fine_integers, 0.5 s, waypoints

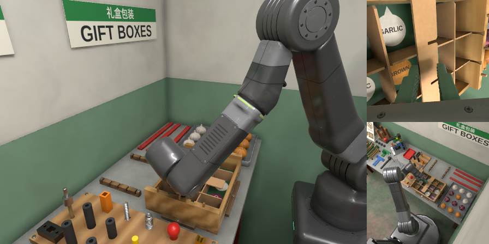R 483 101 68, -2 -71 -70, -3 -70 71, 24. Base. Camera 291 637 499, 35 -85 -40, -92 -38 0
48303,10128,6828,23514,-455,-145,2423,0,0,0

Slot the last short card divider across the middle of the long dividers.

48318,9770,6135,23548,-761,-302,2423,5,13,0
